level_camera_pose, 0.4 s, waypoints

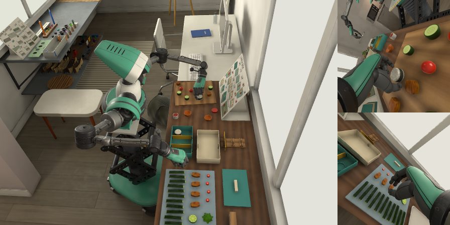R -29 1158 833, 0 100 0, 100 1 9, 13, tips 15 33 125, 24 61 125, 6 61 125, -10 40 66, -21 39 59. L 134 1318 1546, 15 96 -26, 58 13 81, 36, tips 15 -12 124, 15 -82 125, 6 -44 74, -9 -40 66, -21 -39 59. Base. Camera 2214, -5 69 72, 100 7 0
R493790458500600500600501509013t500500500i500500500m500500500r500500500l500500500 L533829636515596474558513581036t500500500i500500500m500500500r500500500l500500500 B500500500

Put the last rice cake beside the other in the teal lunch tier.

R493789458500600500600501509014 L533829636513596474558513580024t500492500i500509500l499500499
